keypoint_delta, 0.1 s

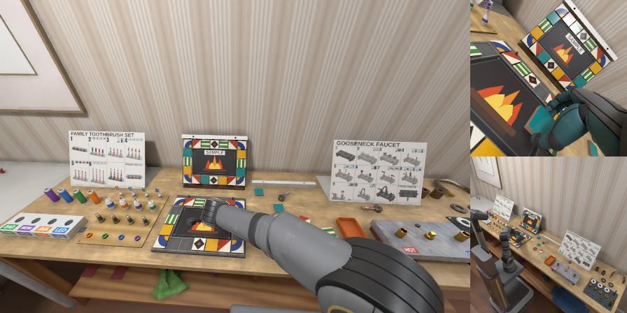R -59 532 368, 0 100 1, 5 -1 100, 39, tips 13 13 105, 18 65 105, 3 65 105. Base. Camera 615, 0 55 83, 100 0 0

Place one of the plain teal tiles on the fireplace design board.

R439502471499501514498501484t501518496i500488498m500494499 B500500500
